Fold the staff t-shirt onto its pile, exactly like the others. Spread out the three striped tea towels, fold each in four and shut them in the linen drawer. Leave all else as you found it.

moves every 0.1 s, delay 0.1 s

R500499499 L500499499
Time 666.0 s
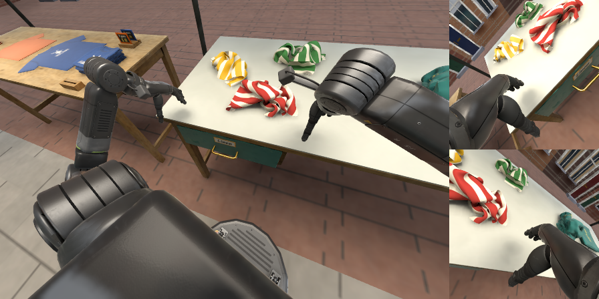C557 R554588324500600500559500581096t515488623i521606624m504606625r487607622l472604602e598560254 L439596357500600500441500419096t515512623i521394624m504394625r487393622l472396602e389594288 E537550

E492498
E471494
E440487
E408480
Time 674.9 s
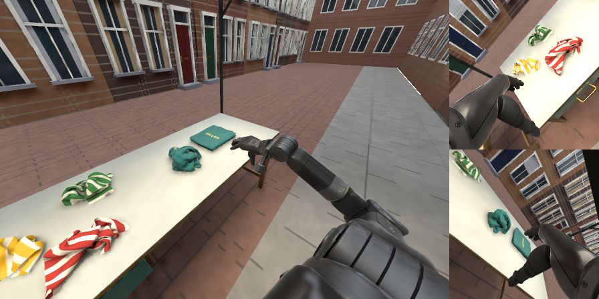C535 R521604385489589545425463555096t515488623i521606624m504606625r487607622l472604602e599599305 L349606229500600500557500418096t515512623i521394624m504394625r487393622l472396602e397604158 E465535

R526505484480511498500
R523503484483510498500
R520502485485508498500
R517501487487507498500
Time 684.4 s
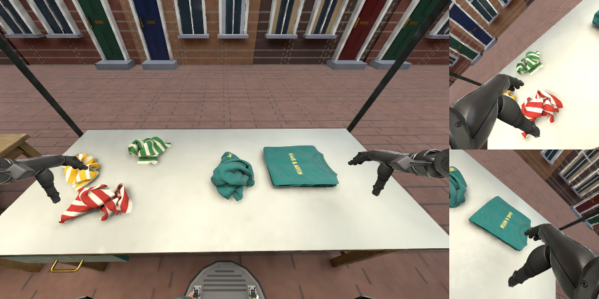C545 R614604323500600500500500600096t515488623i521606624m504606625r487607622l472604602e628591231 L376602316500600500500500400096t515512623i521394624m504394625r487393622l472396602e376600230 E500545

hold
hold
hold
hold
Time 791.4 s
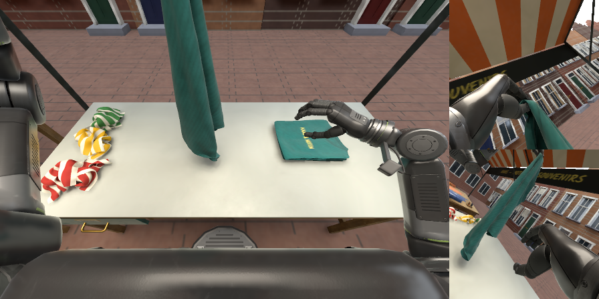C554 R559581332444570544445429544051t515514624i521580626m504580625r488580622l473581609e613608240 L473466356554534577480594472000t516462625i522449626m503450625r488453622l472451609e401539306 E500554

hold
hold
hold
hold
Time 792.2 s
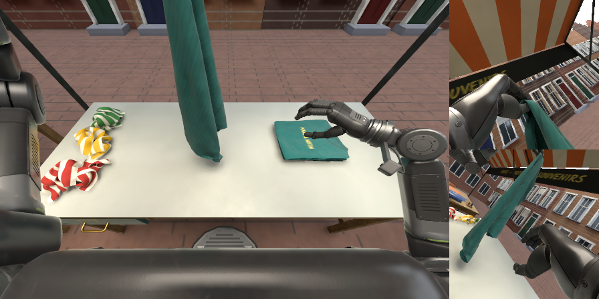C554 R559581332444570544445429544051t515514624i521580626m504580625r488580622l473581609e613608240 L473466356554534577480594472000t516462625i522449626m503450625r488453622l472451609e401539306 E500554

hold
hold
hold
hold
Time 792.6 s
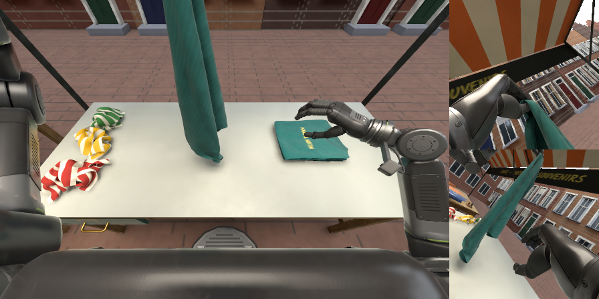C554 R559581332444570544445429544051t515514624i521580626m504580625r488580622l473581609e613608240 L473466356554534577480594472000t516462625i522449626m503450625r488453622l472451609e401539306 E500554

hold
hold
hold
hold
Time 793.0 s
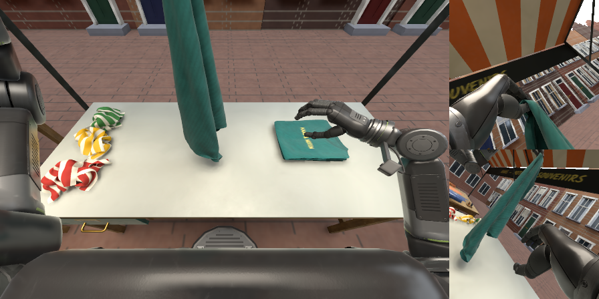C554 R559581332444570544445429544051t515514624i521580626m504580625r488580622l473581609e613608240 L473466356554534577480594472000t516462625i522449626m503450625r488453622l472451609e401539306 E500554

hold
hold
hold
hold
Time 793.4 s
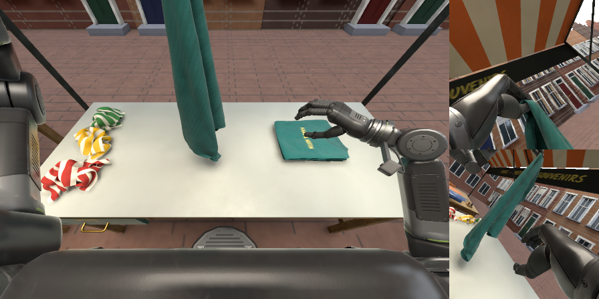C554 R559581332444570544445429544051t515514624i521580626m504580625r488580622l473581609e613608240 L473466356554534577480594472000t516462625i522449626m503450625r488453622l472451609e401539306 E500554

hold
hold
hold
hold
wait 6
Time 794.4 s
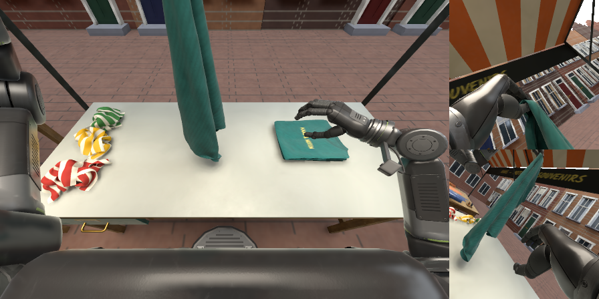C554 R559581332444570544445429544051t515514624i521580626m504580625r488580622l473581609e613608240 L473466356554534577480594472000t516462625i522449626m503450625r488453622l472451609e401539306 E500554

hold
hold
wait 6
R497499501 L498499497500503500500
R495499502501499501500 L498498495500506501500
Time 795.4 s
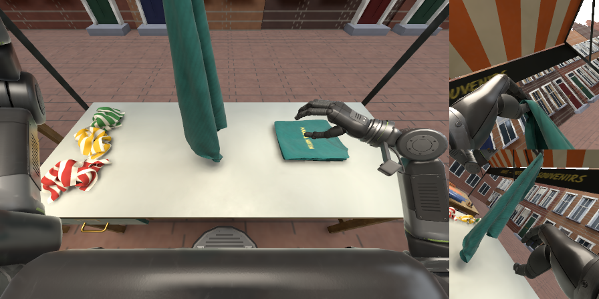C554 R558581332444570544445429544051t515514624i521580626m504580625r488580622l473581609e613608240 L473466356554534577480594472000t516462625i522449626m503450625r488453622l472451609e401540306 E500554

R493499502501498502500 L497497493500508501500
R492500503501498502500 L497496492500510501500
R492499503502499502500 L497496492500511501500
R492499504502499502500 L498497492499512501500
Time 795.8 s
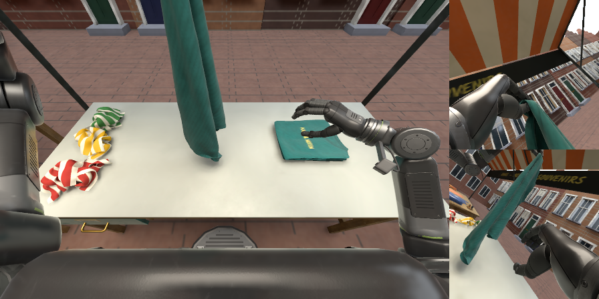C554 R556581333442569543445427542051t515514624i521580626m504580625r488580622l473581609e612609242 L473466354561535571476594474000t516462625i522449626m503450625r488453622l472451609e400540305 E500554

R492499504502498502500 L498497492499512501500
R492500503502498502500 L498497493500511501500
R492500503502499502500 L499497494500511501500
R493499503501499503500 L499497493500511501500
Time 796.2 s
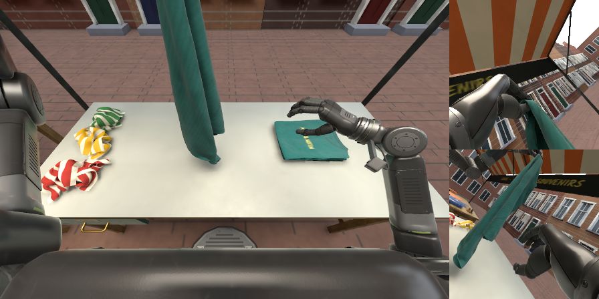C554 R553581335439566544447425539051t515514624i521580626m504580625r488580622l473581609e610611244 L472465351571537559470593478000t516462625i522449626m503450625r488453622l472451609e400540306 E500554

R493499503501498503500 L499498493499512501500
R493499503502498502500 L498498494499512501500
R493500503502499502500 L498498495500511501500
R493500503501499502500 L499498495500511501500
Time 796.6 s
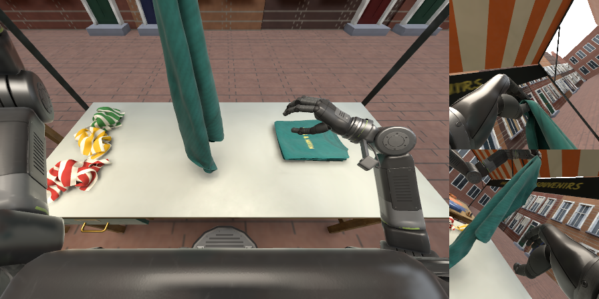C554 R550581336435562544449422535051t515514624i521580626m504580625r488580622l473581609e607613246 L472464348581539545465592483000t516462625i522449626m503450625r488453622l472451609e403541308 E500554

R494499503501498502500 L499498495499511501500
R494499504502498502500 L499497494499511501500
R494499503502498503500 L499498495500511502500
R494499503502499503500 L499498495500511502500
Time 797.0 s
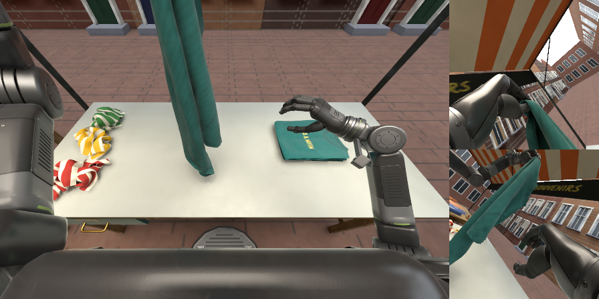C554 R547581338433560543450420533051t515514624i521580626m504580625r488580622l473581609e605614248 L472464346585540533462592488000t516462625i522449626m503450625r488453622l472451609e406540309 E500554

R494499503502499502500 L499498496499511501500
R494499503501499502500 L499498496499511501500
R494500503501498502500 L499498496500511501500
R494500503502498502500 L500498496500512501500
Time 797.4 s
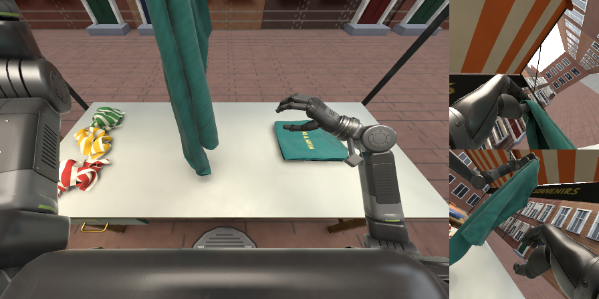C554 R545581340430556543453417530051t515514624i521580626m504580625r488580622l473581609e602616250 L472464344589542518458591494000t516462625i522449626m503450625r488453622l472451609e411538311 E500554

R494499502502498502500 L500498497500512501500
R494499502502499503500 L500498497499511502500
R495499503501499503500 L499499497499511502500
R495499503501498502500 L499498497500511501500
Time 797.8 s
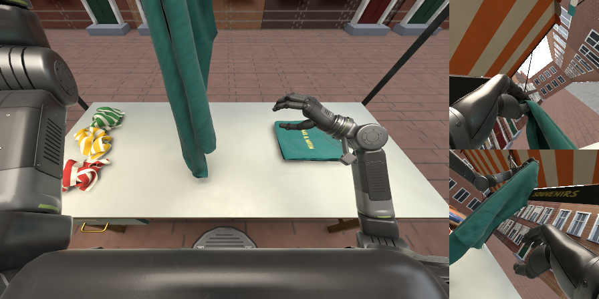C554 R542581341427553543455415527051t515514624i521580626m504580625r488580622l473581609e599618252 L472464343590544503456590500000t516462625i522449626m503450625r488453622l472451609e416534312 E500554

R495499502502498502500 L499499499500511501500
R495500502502499502500 L500498499500511502500
R495499503502499502500 L500499499499511502500
R495499503502498502500 L500499498499511501500
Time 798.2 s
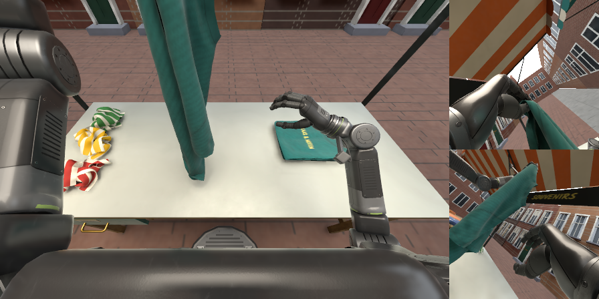C554 R540581343424549542457413524051t515514624i521580626m504580625r488580622l473581609e596619255 L472464342588546487455589508000t515462625i522449626m503450625r488453622l472451609e422526312 E500554

R496499503502498503500 L500501499500508501500
R496500503502498503500 L500504499500505501500
R496500502502498504500 L499510498
R495499502502498504500 L499518498500501500500
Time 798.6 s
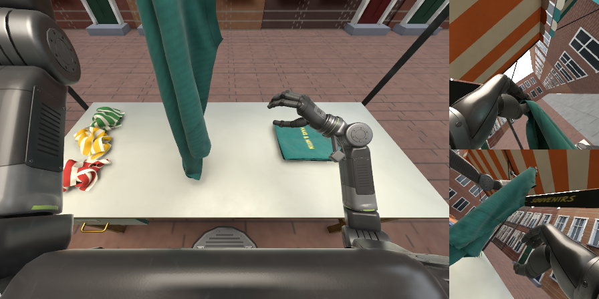C554 R538581345421545541460411521051t515514624i521580626m504580625r488580622l473581609e593620256 L472465342586547478455588512000t515462625i522449626m503450625r488453622l472451609e425524312 E500554

R496499503502498504500 L498524499e492530506
R496499503502498504500 L498526499e489531504
R497500502501498503500 L499522499e492525503
R498499501501499502500 L500516498e497519502
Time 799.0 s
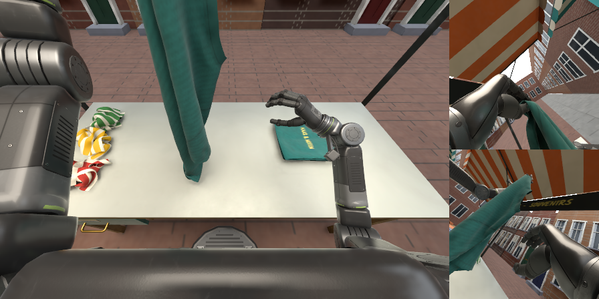C554 R537581346417539540465408517051t515514624i521580626m504580625r488580622l473581609e589622258 L472474342585547477455588512000t515462625i522449626m503450625r488453622l472451609e422535314 E500554

L500507497
R500499499
hold
hold
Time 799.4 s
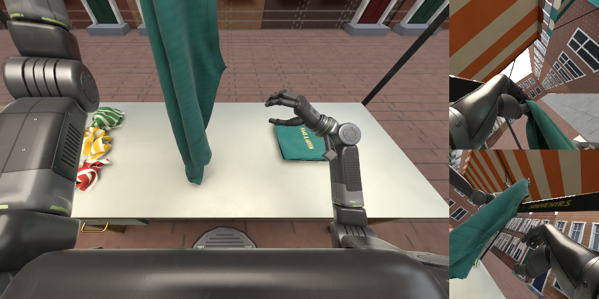C554 R536581347416538540466407516051t515514624i521580626m504580625r488580622l473581609e588622259 L472479342585547477455588512000t515462625i522449626m503450625r488453622l472451609e421540314 E500554

hold
hold
hold
hold
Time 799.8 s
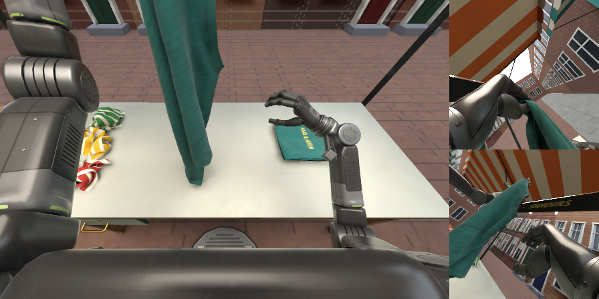C554 R536582347416538540466407516051t515514624i521580626m504580625r488580622l473581609e588622259 L472479342585547477455588512000t515462625i522449626m503450625r488453622l472451609e421540314 E500554

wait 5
R499500502496499501500t500497500i500502500m500502500r500502500l500503500
R499501505492499502500
R498502508488499503500
R496502509485498503500r500501500
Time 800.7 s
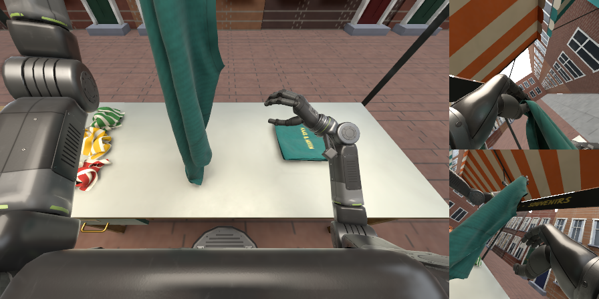C554 R536582348415538537467408521054t515513624i521581626m504581625r488581622l473584609e588622260 L472479342585547477455588512000t515462625i522449626m503450625r488453622l472451609e421540315 E500554

R495502510483498504500
R495502509483498504500
R495503509483499504500
R495502509483499503500
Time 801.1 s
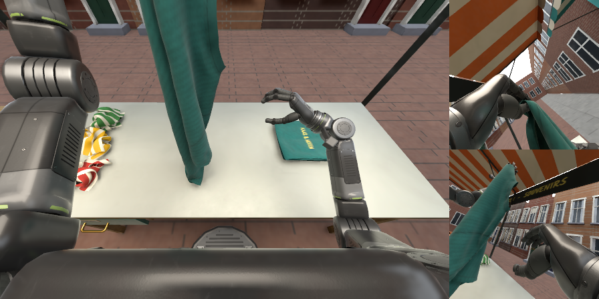C554 R534583352412541525471414541055t515512624i521582626m504582625r488582622l473584609e591619263 L472479342585547477455588512000t515462625i522449626m503450625r488453622l472451609e421540314 E500554

R494502508483498503500
R493502508483498504500
R493502508483499504500
R492503507484499504500
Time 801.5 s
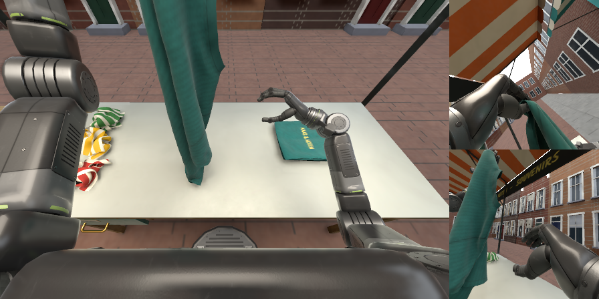C554 R531585356409541510474427563055t515512624i521582626m504582625r488582622l473584609e593616268 L472479342585547477455588512000t515462625i522449626m503450625r488453622l472451609e421540314 E500554

R492502507484499503500
R492502507483499503500e506492510
R491502506483498504500e506492510
R491503505483498504500
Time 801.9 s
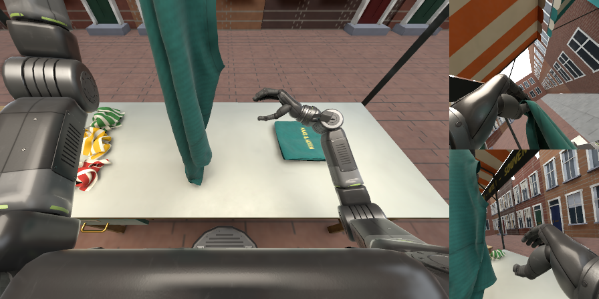C554 R528586358408538501476441577055t515512624i521582626m504582625r488582622l473584609e595614271 L472479342585547477455588512000t515462625i522449626m503450625r488453622l472451609e421540314 E500554

R491502504484499504500
R491501504484499503500
R490502504483498503500
R490502503483498503500
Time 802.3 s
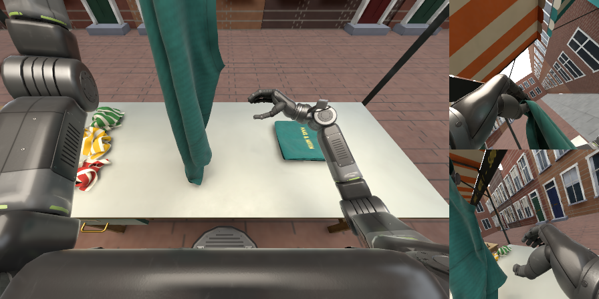C554 R524587360406531490477460589055t515512624i521582626m504582625r488582622l473584609e596611274 L472478342585547477455588512000t515462625i522449626m503450625r488453622l472451609e421540314 E500554

R489503502483499504500
R489502502483499504500
R490502501484498504500
R489501501484497503500
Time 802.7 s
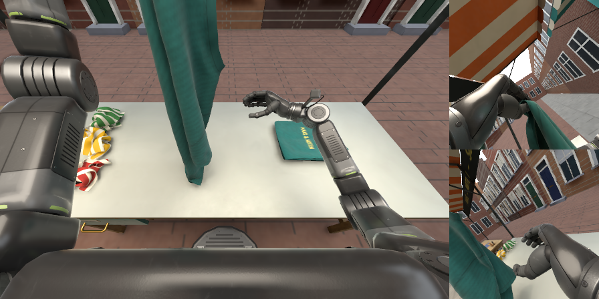C554 R519588361405521479476485596055t515512624i521582626m504582625r488582622l473584609e595608278 L472478341585547477455588512000t515462625i522449626m503450625r488453622l472451609e421540314 E500554

R489501501487495502500
R488501501492491501500
R487501501496487501500
R485500501499484500500
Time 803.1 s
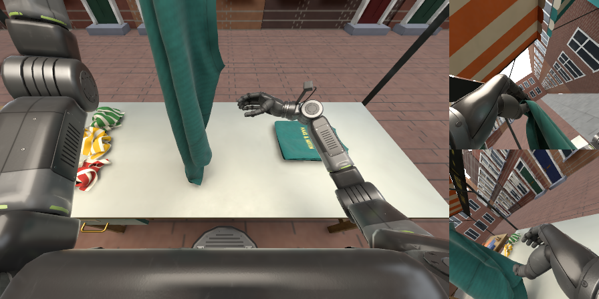C554 R515589362407514467466500594055t515512624i521582626m504582625r488582622l473584609e591606285 L472478341585547477455588512000t515462625i522449626m503450625r488453622l472451609e421540314 E500554

R484500501500483500500
R483500501500482500500
R483500500500483500500
R482499500501483500500
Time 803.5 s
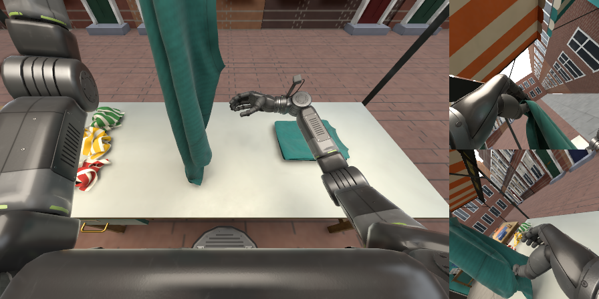C554 R510590362416513447447500585055t515512624i521582626m504582625r488582622l473584609e584602293 L472478341585547477455588512000t515462625i522449626m503450625r488453622l472451609e421540314 E500554

R482500499501483499500 L500499498
R481499499500483499500
R484499498500486500500
R489499498500490500500
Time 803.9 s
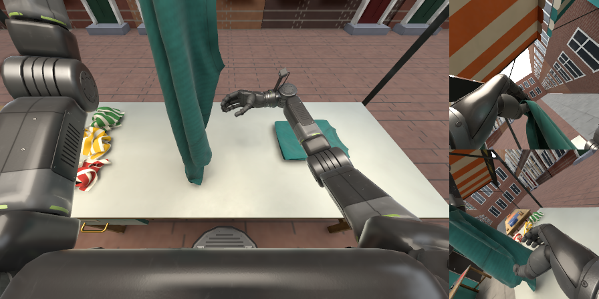C554 R502590361434514426426500567055t515512624i521582626m504582625r488582622l473584609e569591306 L472479341585547477455588512000t515462625i522449626m503450625r488453622l472451609e421540314 E500554

R495499498501494500500
hold
R501499498
hold
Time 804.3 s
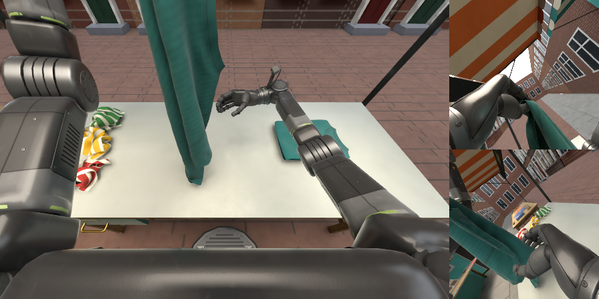C554 R500590361439514422421500561055t515512624i521582626m504582625r488582622l473584609e566589308 L472479341585547477455588512000t515462625i522449626m503450625r488453622l472451609e421540314 E500554

hold
hold
hold
hold
hold
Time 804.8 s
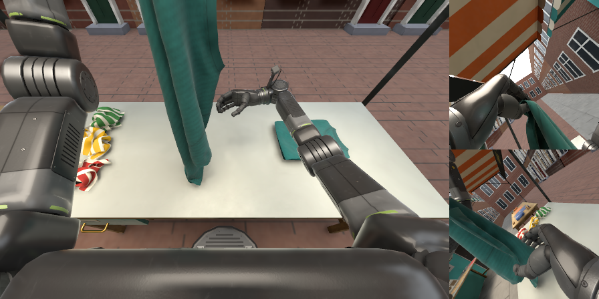C554 R500590361439514422421500561055t515512624i521582626m504582625r488582622l473584609e566589308 L472479341585547477455588512000t515462625i522449626m503450625r488453622l472451609e421540314 E500554

hold
hold
hold
R495498497t500506500i500495500m500495500r500495500l500496500
R489498495
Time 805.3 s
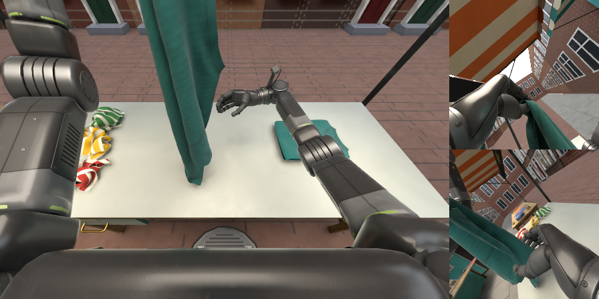C554 R500590361439514422421500562055t515512624i521581626m504582625r488582622l473584609e566589308 L472479341585547477455588512000t515462625i522449626m503450625r488453622l472451609e421540314 E500554

R484498492i500495500m500495500r500495500l500496500
R482498490t500503500m500499500l499497500
R481499488t501511498i500494499m500497499
R482499487t500501500i500498500m500499500
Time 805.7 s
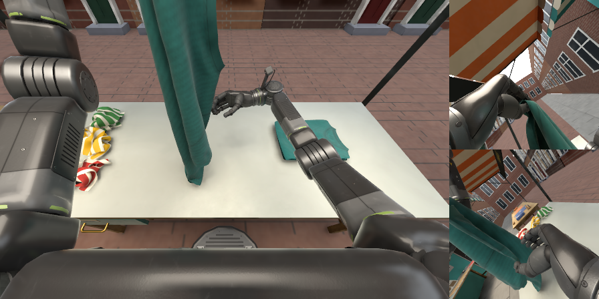C554 R492590357439514422421500561040t515520624i521575625m504576625r488576622l472579609e564592306 L472479341585547477455588512000t515462625i522449626m503450625r488453622l472451609e421540314 E500554

R484499485i500501500
R486499485e503508494
R487499483
R488498483
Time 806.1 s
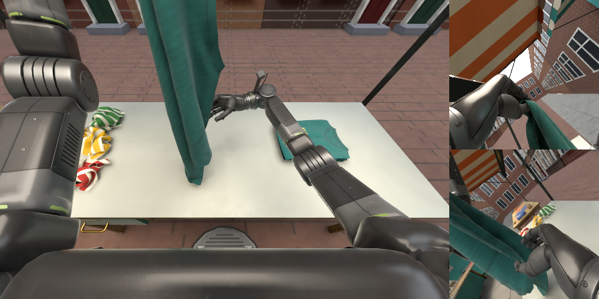C554 R486590351439514422421500561042t515519624i521575625m504575625r488576622l472578609e565597304 L472479341585547477455588512000t515462625i522449626m503450625r488453622l472451609e421540314 E500554

R490498484
R493499488
R497499493
hold
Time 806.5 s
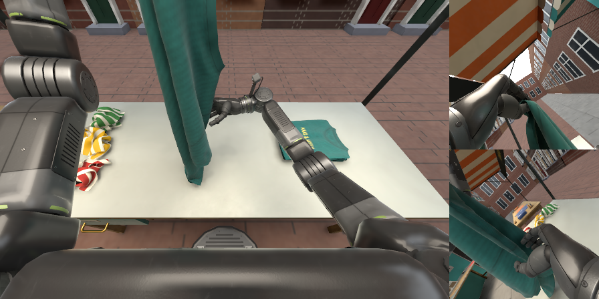C554 R482590347439514422421500561042t515519624i521576625m504575625r488576622l472578609e565599302 L472479341585547477455588512000t515462625i522449626m503450625r488453622l472451609e421540314 E500554

hold
hold
hold
R501499498
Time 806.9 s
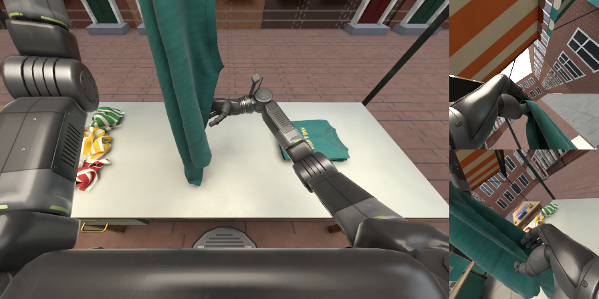C554 R482590347439514422421500562042t515519624i521576625m504575625r488576622l472578609e565600301 L472479341585547477455588512000t515462625i522449626m503450625r488453622l472451609e421540314 E500554

hold
hold
hold
hold
R501498499
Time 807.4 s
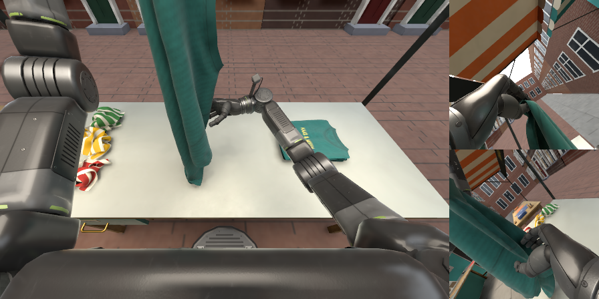C554 R482590347439514422421500562042t515519624i521576625m504575625r488576622l472578609e565600301 L472479341585547477455588512000t515462625i522449626m503450625r488453622l472451609e421540314 E500554

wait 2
Rt500502500i500498500m500498500r500498500l500498500
Rt500504500i500495500m500495500r500495500l500496500
Rt500504500i500495500m500495500r500495500l500496500
Rt500504500i500495500m500495500r500495500l500495500
Rt500504500i500495500m500495500r500495500l500495500
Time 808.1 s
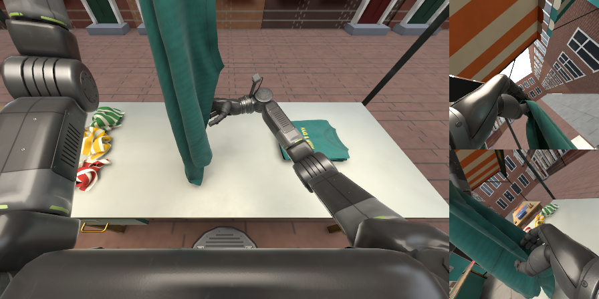C554 R482590347439514422421500562034t515522624i521571625m504571625r488572622l472574609e565600301 L472479341585547477455588512000t515462625i522449626m503450625r488453622l472451609e421540314 E500554

Ri500495500m500495500r500495500l500495500
Rt500504500i500495500m500495500r500495500l500495500
Rt500504500i500495500m500495500r500495500l500495500
Rt500504500i500495500m500495500r500495500l500494500
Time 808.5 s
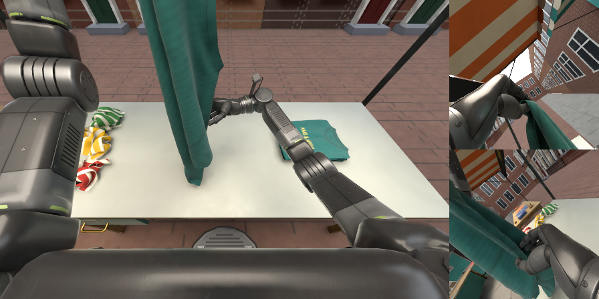C554 R482590347439514422421500562023t515526624i521565625m504564625r488565622l472568609e565600301 L472479341585547477455588512000t515462625i522449626m503450625r488453622l472451609e421540314 E500554

Rt500504500i500495500m500495500r500495500l500494500
Rt500504500i500495500m500495500r500495500l500494500
Rt500504500i500494500m500495500r500495500l500494500
Rt500504500i500494500m500495500r500495500l500494500
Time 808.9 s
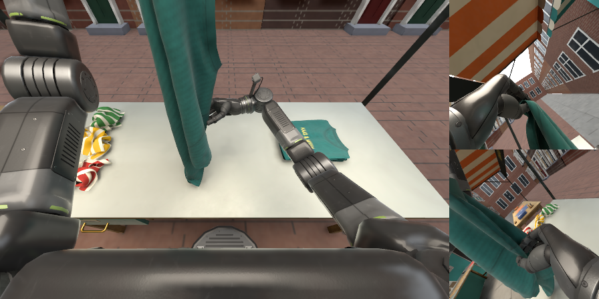C554 R482590347439514422421500562014t515531624i521559626m504559625r488560622l472561609e565600301 L472479341585547477455588512000t515462625i522449626m503450625r488453622l472451609e421540314 E500554

Rt500504500i500494500m500495500r500495500l500494500
Rt499505500i500494500m500495500r500495500l500494500
Rt499505500i500494499m500494500r500495500l500494500
Rt500506500i500494499m500494500r500495500l500495500
